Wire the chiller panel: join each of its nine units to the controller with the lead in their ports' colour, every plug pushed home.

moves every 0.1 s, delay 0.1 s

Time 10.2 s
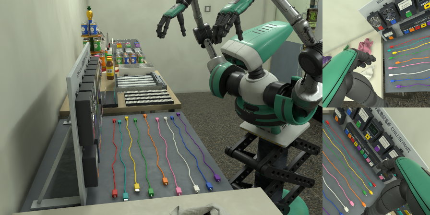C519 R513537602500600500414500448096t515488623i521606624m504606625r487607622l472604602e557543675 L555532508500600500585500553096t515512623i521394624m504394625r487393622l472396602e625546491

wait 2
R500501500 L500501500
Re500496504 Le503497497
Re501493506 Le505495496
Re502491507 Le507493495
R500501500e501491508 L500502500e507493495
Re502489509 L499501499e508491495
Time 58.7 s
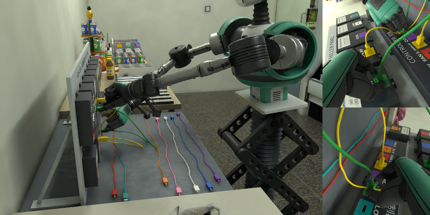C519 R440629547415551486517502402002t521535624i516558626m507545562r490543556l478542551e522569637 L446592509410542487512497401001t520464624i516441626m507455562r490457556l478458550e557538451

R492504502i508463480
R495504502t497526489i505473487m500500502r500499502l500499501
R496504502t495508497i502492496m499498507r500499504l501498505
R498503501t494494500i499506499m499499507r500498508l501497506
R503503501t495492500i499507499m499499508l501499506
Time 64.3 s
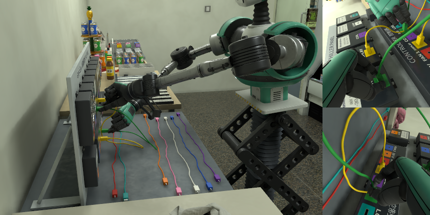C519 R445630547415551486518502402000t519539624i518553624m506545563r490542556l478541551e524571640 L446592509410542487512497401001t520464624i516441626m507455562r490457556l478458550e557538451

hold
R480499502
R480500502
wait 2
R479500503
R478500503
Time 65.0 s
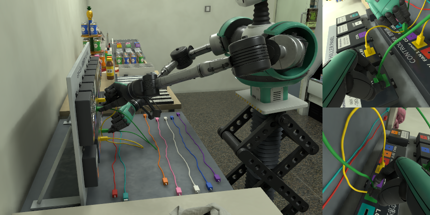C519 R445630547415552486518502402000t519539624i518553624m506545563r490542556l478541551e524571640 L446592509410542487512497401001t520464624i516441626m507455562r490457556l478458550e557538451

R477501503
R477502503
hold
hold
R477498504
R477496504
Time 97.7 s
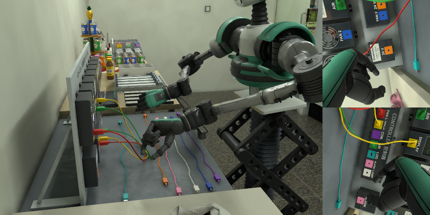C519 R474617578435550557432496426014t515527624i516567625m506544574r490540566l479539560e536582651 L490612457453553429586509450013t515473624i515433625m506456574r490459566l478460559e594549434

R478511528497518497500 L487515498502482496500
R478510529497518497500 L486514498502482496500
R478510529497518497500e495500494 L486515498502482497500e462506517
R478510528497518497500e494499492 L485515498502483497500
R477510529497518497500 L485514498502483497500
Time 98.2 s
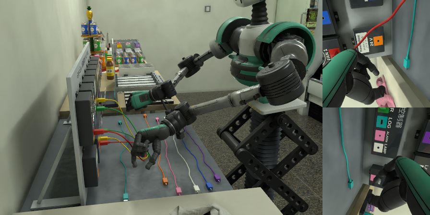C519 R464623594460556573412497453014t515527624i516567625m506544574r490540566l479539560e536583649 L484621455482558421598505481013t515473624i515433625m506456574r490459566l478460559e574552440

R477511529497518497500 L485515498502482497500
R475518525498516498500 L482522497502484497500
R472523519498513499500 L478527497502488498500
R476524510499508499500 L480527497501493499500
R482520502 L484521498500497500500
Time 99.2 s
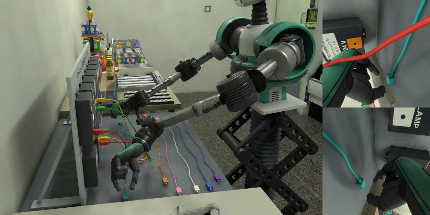C519 R447638609489561578401501485014t515527624i516567625m506544574r490540566l479539560e531586637 L471637453511561422599500514013t515473624i515433625m506456574r490459566l478460559e554563458

R500501499500499500500 L500502500
R501503497499496500500 L500505499
R502504496499494500500 L500507498500501500500
R503505496500494500500 L500508498
R502506497500495501500 L501509498
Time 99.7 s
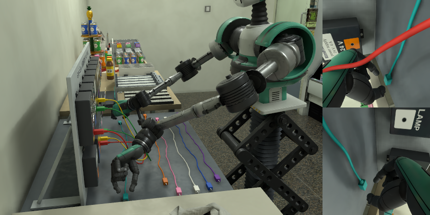C519 R447639608485562577402501480014t515527624i516567625m506544574r490540566l479539560e532586638 L471639453510561422599500513013t515473624i515433625m506456574r490459566l478460559e554564458

R502508497499495501500 L500509499
R501510497499496500500 L500508500
R501512499 L500507501
R500511500 L500505501e498499502
L500502500
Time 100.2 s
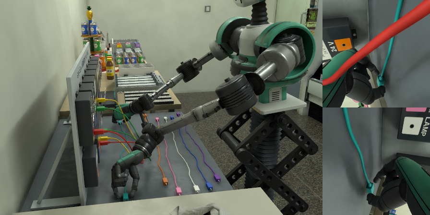C519 R448644607479562576404500473014t515527624i516567625m506544574r490540566l479539560e534587639 L471644452510561422599500513013t515473624i515433625m506456574r490459566l478460559e554567460

Lt500499500i500501500
R500501500t501506499i500495499 Lt501492498i501508498m500500499r500500499l501500499
Rt502514497i502487497m500500497r500500497l501501498 Lt502486496i502514496m500500497r500500497l501500497
Rt503521494i503480494 Lt502483495i503518494
Rm500500497r500500497l501500497 Lt501486496m500500497r500500497
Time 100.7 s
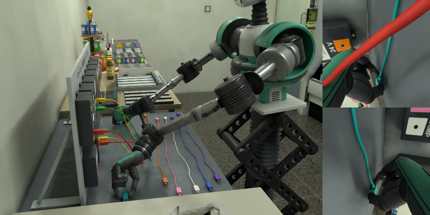C519 R448645606479562576404500473007t514532623i515563624m507544573r490540565l479539559e534588638 L471644452510561421599500512004t515467622i516439624m506456573r490459565l479460558e553566460

Rm500500497r500500497l500500497 Lm500500497r500500497l500500498
Rm500500497 Li502514495m500500497l500500498
Rt502514495i503485495m500500497r500500497l500500498 Lt502486495i502515495m500500497r500500497l501499498
Rm500500497r500501497l501501498 Lm500500497l501499498
Lt502488496i502513496m500500497r499499497l500499498
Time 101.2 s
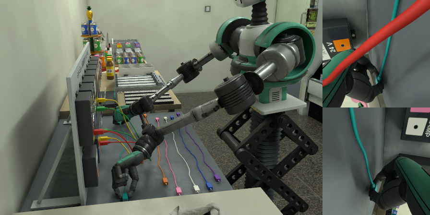C519 R447645606479562576404500473002t515535623i516560624m507544568r490540561l479539555e534588638 L471644452510561422599500512003t515465623i516440624m506456568r491459560l479460554e553566460

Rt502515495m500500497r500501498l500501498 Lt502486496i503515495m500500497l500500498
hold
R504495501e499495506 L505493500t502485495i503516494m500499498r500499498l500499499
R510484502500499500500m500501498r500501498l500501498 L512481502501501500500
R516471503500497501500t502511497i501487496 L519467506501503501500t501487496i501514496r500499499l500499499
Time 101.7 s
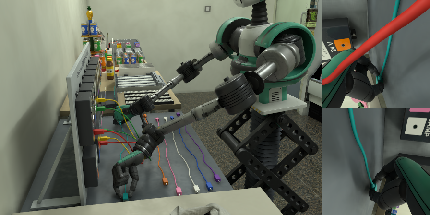C519 R448644607479562576404500473002t515535623i517561624m507544564r490541558l479541552e534587639 L472644453510561422599500512003t515465623i517440624m507456564r490459557l479459552e554565459

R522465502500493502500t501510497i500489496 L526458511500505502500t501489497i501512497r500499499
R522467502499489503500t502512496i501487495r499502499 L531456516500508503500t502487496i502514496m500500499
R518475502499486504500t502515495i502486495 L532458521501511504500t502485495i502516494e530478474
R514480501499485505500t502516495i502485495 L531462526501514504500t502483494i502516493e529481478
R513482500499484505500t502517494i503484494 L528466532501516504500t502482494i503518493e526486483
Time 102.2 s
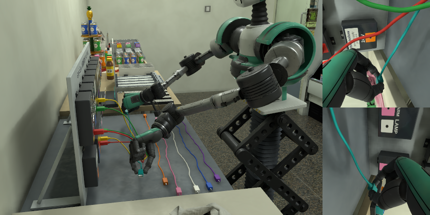C519 R457629607464561570409495458003t515534623i516560624m507545563r490543556l478542551e539581655 L485624460497563422600505500003t515466623i516440625m507455562r490457556l478458551e567555445

R514484500499484505500 L522475538500517504500e517493490
R513483500499485505500t501513496i502486495 L512483543499518503500e504496498
R513484501499485505500t501511497i502488496 L504493548498518501500e491500504
R512484501499484505500t501513495i502486495 L497500551497519501500t502485495i503515495e482504510
R511484502499484504500t501512496i502488496 L493505553497519501500t501491497i501509497e477506514
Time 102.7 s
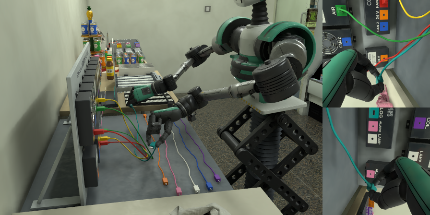C519 R463619607440558555426486434003t515534624i516560624m507545563r490543556l478542551e548572669 L493612481469561427594510469003t515465624i516440625m507455562r490457556l478458551e573551441

R509483503500484504500t501514495i502486495 L492506552497518500500t501493498i501508498e474504517
R507484505501484504500t502516495i503484495 L493507552497518500500
R504485506502484504500t501514495i502486495 L493506552497519501500
R501484508503484503500t501515495i502484494 L493506552497519501500t501491498i501509497
R499485509504484503500t501509497i501490496 L492506551497519501500e478502521
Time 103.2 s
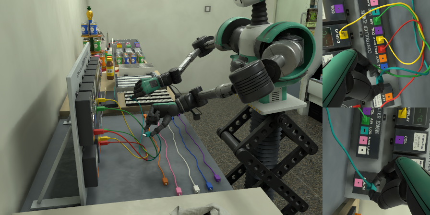C519 R467611608422552535450482415003t515535623i516560625m507545563r490543556l478542551e558560680 L488615509445557438578508438004t515466624i516440625m507455562r490457556l478458551e560555450

R496485510505484503500t501507498i502492497 L492505551498519500500t501489497i501511496e478500522
R494486512505484503500t500505498i501494498 L492505551498519500500t501486496i502513496e480501522
R493487513505485502500t500507498i501493498 L492507551498519500500t502484495i503515495e481502524
R492486512506485502500 L491506551498519501500t502482494i503517494e482501525
R490486512506485502500t500506498 L485508547497519501500t502481493i503520492e484502525
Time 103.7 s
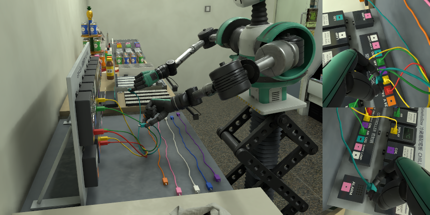C519 R464603613413546515477489403004t515534623i516561625m507545563r490543556l478542551e566550685 L483618538427553458553505415003t515466624i516440625m507455562r490457556l478458551e548556462

R487486512506484503500i501493498 L475511540498518501500e486502524
R479488510505484503500 L463514528499515500500
R467492508504486502500t500507498i501492498 L454516515499512500500t503481493
R458493504503488502500t500506499i501493498 L450516505499509500500
R457498500502491501500 L450516500499507501500e494510520
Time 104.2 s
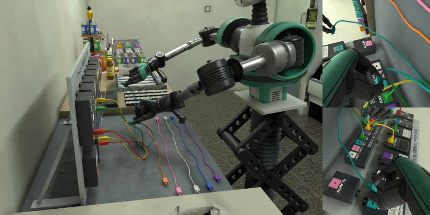C519 R454596618409541495505498400004t515534623i516561625m507545563r490543556l478542551e564550684 L467625557417551478526501403003t514465624i516440625m507455562r490457556l478458551e541558475

R463499498500494501500t501507498 L457515498500506501500e496512519
R471500498500497501500 L466511497500505500500
R482499499500498500500 L479507497500503500500
L491502499t502484494i503516494
R499499500 Lt502490497i502511497
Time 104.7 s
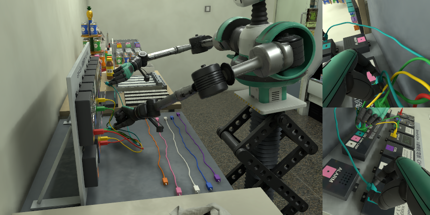C519 R436596617410541485516500401004t515534624i516561625m507545563r490543556l478542551e551558677 L447632557415550486516499401003t514465624i516440625m507455562r490457556l478458551e538563484

Lt501492498i501509498
hold
Lt501491498
Li502510497
L497498500503501500500
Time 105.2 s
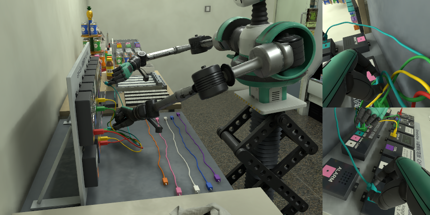C519 R436596617410541485516500401004t515534624i516561625m507545563r490543556l478542551e550559676 L447632557415550486516499401004t514467624i516440626m507455562r490457556l478458551e538563484

L492495499506502500500
L491495497505502500500
L493497497i501509497m500500501
L495498498
L496499500r500500501
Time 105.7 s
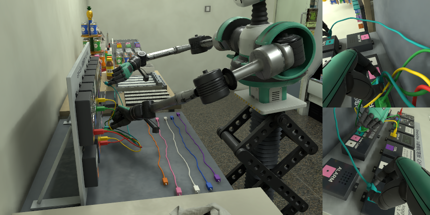C519 R436596617410541485516500401004t515534624i516561625m507545563r490543556l478542551e550559676 L443630556415551491514505401004t514467625i516441626m507455562r490457556l478458551e540566484

L496498500
L496497499500500501500
L496496498t501488497i501510497
L496497497t501487496i502512496r500499499
L495497497t501485495i502514495
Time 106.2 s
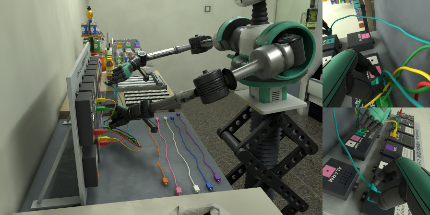C519 R436596617410541485516500401004t515534624i516561625m507545563r490543556l478542551e550559676 L442629556414551491513505401004t515467625i516441626m507455563r490457557l478458551e540566484

Lt501483495i502515495
L496498498t501482494i502517494
Rt499507499 Li503518493
Lt501481493
Lt502477491i504522491
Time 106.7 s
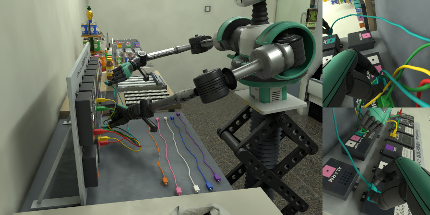C519 R436596617410541485516500401004t515534624i516561625m507545563r490543556l478542551e551559676 L442629556414551491513505401003t515466625i516441626m507455563r490457556l478458551e540566484

L495498497t503470487i505529486
Rt501508498i501492498 L493498497t503469486i505530485
L492498497t503469486
L492499496
L492501496
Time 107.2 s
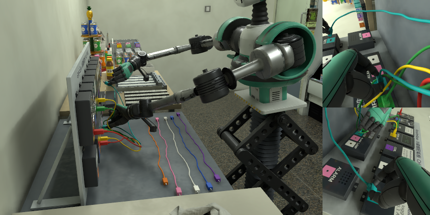C519 R436596617410541485516500401004t514534624i516561625m507545563r490543556l478542551e550559676 L441629556414551492513505401002t516465624i516441625m507455563r490457556l478458551e539566484

L492502496
hold
L492499496
L492496496
L492495496
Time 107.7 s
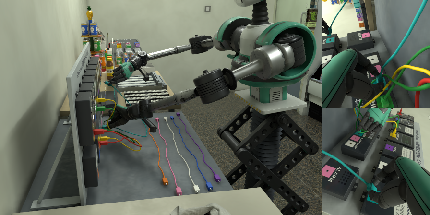C519 R436596617410541485516500401004t514534624i516561625m507545563r490543556l478542551e550559676 L441629556414551492513505401002t516465624i516441625m507455563r490457556l478458551e540567485

hold
hold
L492499496
L492500495
hold
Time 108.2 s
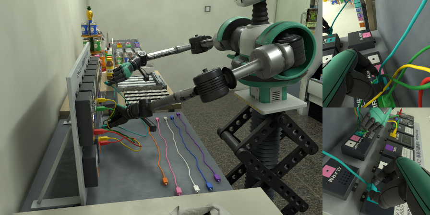C519 R436596617410541485516500401004t514534624i516561625m507545563r490543556l478542551e550559676 L441628556414551492513505401002t516465624i516441625m507455563r490457556l478458551e539566485

L492500496
hold
hold
hold
hold
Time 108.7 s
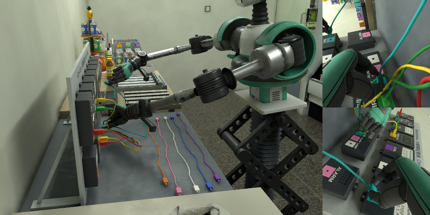C519 R436596617410541485516500401004t514534624i516561625m507545563r490543556l478542551e550559676 L441629556414551492513505401002t516465624i516441626m507455563r490457556l478458551e539566485

L493499495499500500500t503468485i506532484
L492500495t503467484i506533483
L492501495
L493502496500499501500
hold
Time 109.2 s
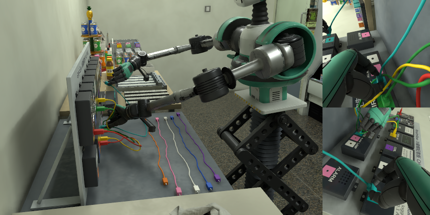C519 R436596617410541485516500401004t514534624i516561625m507545563r490543556l478542551e550559676 L440629556415551492512504401002t516465624i516441626m507455563r490457556l478458551e539566485

Rt502508498
L493498496
L493496496
hold
hold
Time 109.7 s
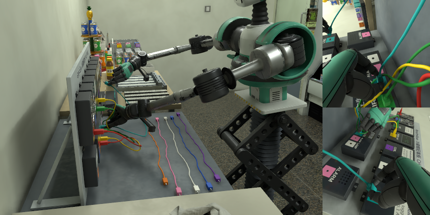C519 R436596617410541485516500401004t515534624i516561625m507545563r490543556l478542551e550559676 L440628556414551492512505401002t516465624i516441626m507455563r490457556l478458551e539566485

L493501496
L493503496
hold
L493502496
L493499496
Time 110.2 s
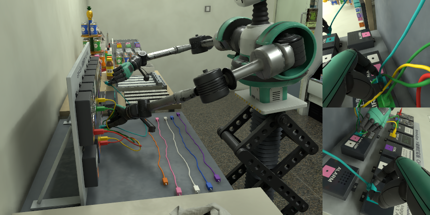C519 R437596617410541485516500401004t515534624i516561625m507545563r490543556l478542551e550559676 L440629556414551492512505401002t516465624i516441626m507455563r490457556l478458551e539567485

L493497496
hold
hold
L493499496
L493501496
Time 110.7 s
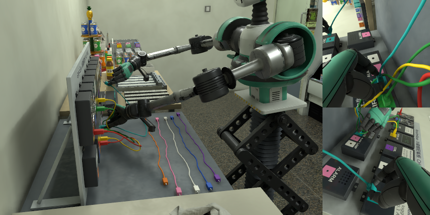C519 R436596617410541485516500401004t515534624i516561625m507545563r490543556l478542551e550559676 L440628556415551492512505401002t517465624i516441626m507455563r490457556l478458551e539566485

hold
hold
hold
R513498501
R529496503
R541495504500501499500
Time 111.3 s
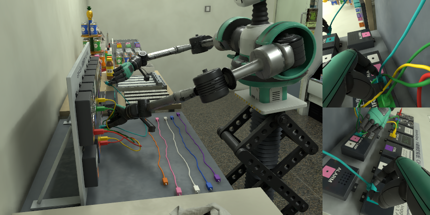C519 R438596617410541485516500401004t515534624i516561625m507545563r490543556l478542551e552558678 L440629556414551492512505401002t516465624i516441626m507455563r490457556l478458551e539566485

R545498503500502498500t501509497i501491497
R543510500500505494500t501511496i502489496
R535521497499508490500t501513496i502487496
R521526496499508489500t502515495i503485495
R509525496499507490500t502517494i503484494
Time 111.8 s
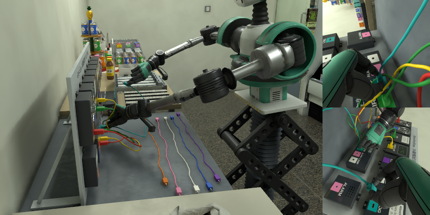C519 R461598618412548492508499400003t514534624i516560625m507545563r490543556l478542551e567546685 L440629556414551492512505401002t516465624i516441626m507455563r490457556l478458551e539566485

R503525496499507491500t502514495i502486495
R501523496499507491500t501506498i500494498
R501522496500507492500t500492503i498509503m500500502r500499502l500499502
R501516497500505494500t500497503i499504503m499499512r500497511l501497509
Rt500499502i499502502
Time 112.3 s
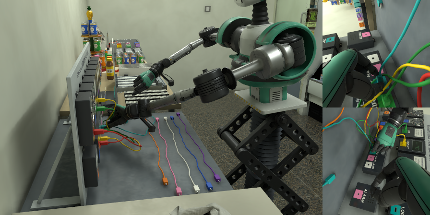C519 R465611616421561502495497400000t515541623i517554623m507545563r490543556l478542551e565549685 L440629556414551492512505401002t516465624i516441626m507455563r490457556l478458551e539566485

R499502500t500504500i500497500r500499507
Rt500505500i501495500m500500502
Ri501495500 L499501500500500500500
hold
R499500499t501508497i501493497m500500499r500500499l500500499
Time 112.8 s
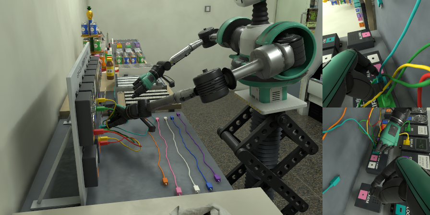C519 R465613616422563503493497400000t515541625i516554626m506544574r490540566l479539560e565550684 L440629556414551492512505401002t516465624i516441626m507455563r490457556l478458551e539566485

Rt501515495i502487495m500500497r500500497l500500498
R500500500t502519492i503482492l501500497
R499502501500499499500t502516494i503485494 L499501500t503469486i506531485r499500500
R498503501501497499500t501502498i500497498m500500501r500500501l501500500 L502501502t501482493i503518492m500500503r500502504l501502502
R496504500502495498500t500485500i498512500m500500502r500500502l500500502 L504501503t500500499i500500498m500503506r500504505l500501504
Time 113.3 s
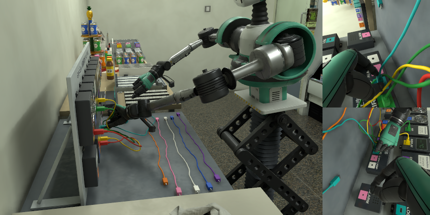C519 R465613616422563503494497400000t515544624i518553626m506544572r490540563l479539557e565550684 L440629556414551492512505401002t516465624i516441626m507455563r490457556l478458551e539566485

R496505500502493497500t500479500i497518500m500500503l500500503 L504501503t500508500i500493500m500501510r500502508l501502508
R496505499501491497500r500500502l500500501 L505500503t500508500i499492500r500501506
R497504499501490497500i499509500l500500501 L504498502t501507500i499492501r500500504l500501504
R496504500502490497500t500497500i499503500 L505494501t500503500i499497500m499499502r500500502
R495506500502490496500 L509487501t500500501i499500500
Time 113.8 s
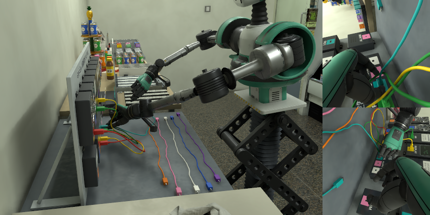C519 R463616616426567494507500400018t515524624i516570626m506544575r490540566l479539559e562553683 L442629557414551492512505401014t515474624i515433625m507457573r490460565l479461559e539566484

R495507499502490496500 L519483501500499499500t500499500i500501500
R495506499502491496500 L535485502501497497500
R495506500502491496500t500501500 L547488501502496495500
R495505500502491496500e486505492 L553489501502495495500e505479479
R495505500502491496500 L553490499501494495500
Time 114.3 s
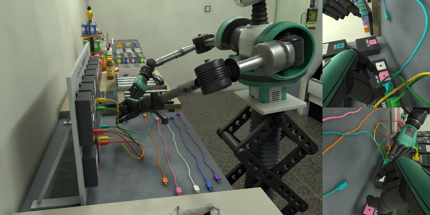C519 R460620615433573484525502403019t515523624i515571626m506544575r490540566l479539560e556558679 L456622558417554490515506401014t515474624i515433625m506456574r490460566l478461559e540556476

R495506500503490497500 L552490495500492495500
R495507500502490496500 L546489487499488495500
R495506500502491496500 L535490478497485496500e505486490
R495506500502491496500 L524492471495483497500
R494507500503491497500 L515494468494482497500
